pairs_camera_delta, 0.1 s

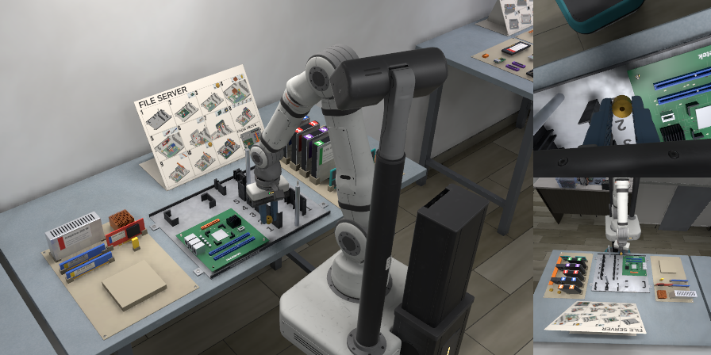R 5 114 1753, 2 80 59, -90 27 -33, 21. Base. Camera 1208, -1 -80 -59

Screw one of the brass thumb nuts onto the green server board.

position x=-12 y=+30 z=-3 rotation rx=-0.2 ry=-5.1 rz=-3.2 grip=-21 | base forward=+0 left=+0 turn_left=+0.0
